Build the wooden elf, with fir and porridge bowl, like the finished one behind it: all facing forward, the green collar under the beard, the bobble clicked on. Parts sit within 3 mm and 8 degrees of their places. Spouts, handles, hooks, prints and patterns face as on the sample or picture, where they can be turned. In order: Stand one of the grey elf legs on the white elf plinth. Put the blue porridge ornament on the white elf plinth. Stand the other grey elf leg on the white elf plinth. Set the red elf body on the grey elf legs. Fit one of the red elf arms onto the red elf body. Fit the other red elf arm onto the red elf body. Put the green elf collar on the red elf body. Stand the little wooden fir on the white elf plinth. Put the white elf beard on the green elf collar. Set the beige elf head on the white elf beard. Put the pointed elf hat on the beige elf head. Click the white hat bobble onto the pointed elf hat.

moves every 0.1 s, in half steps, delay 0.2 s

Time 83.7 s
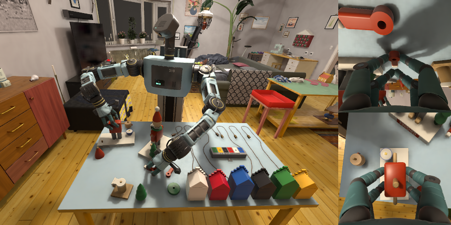C530 R430623421540591505517498401033t518476630i519526631m481525631r481476631e378574489 L487644369449582526455500411016t519515630i519482630m481495630r481505630e562587415

L501470501
hold
L501494501t500474486
hold
hold
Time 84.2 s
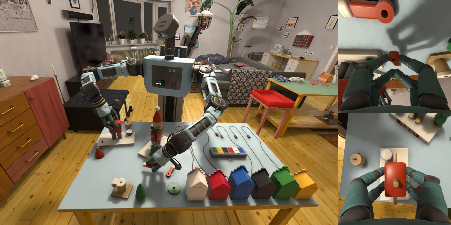C530 R430623421540591505517498401033t518476630i519526631m481525631r481476631e378574489 L487639369449582526455500411015t519513629i519482630m481495630r481505630e563585415

L501482501499504499500
L500464503497510494500
L493446507495528486500
L483440514492544477500
L470444523487558471500
L460454533482562467500
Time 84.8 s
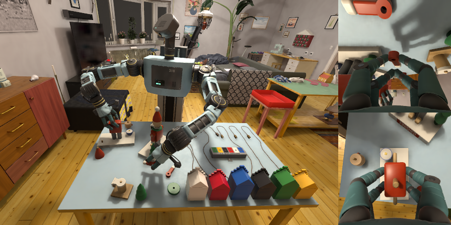C530 R430623421540591505517498401033t518476630i519526631m481525631r481476631e378574489 L487633370455585529447501415015t519513629i519482630m481495630r481505630e558580413

L454468541478566468500
L452478543475566468500i500543469
L454488544472566474500
Rt500528489i500454470m500453470r500544475 L454492544469566477500
L457496544467566479500
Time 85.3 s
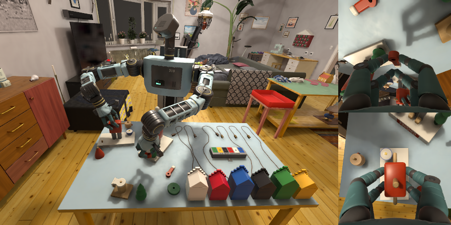C530 R430623421540591505517498401033t519476630i519526631m481525631r481476631e378574489 L478626377493596527413508452015t519513629i519482630m481495630r481505630e538570414

L458496543466566482500
L462498544465566486500
L464498546465566489500
L468500547463566494500
L471500550463566496500
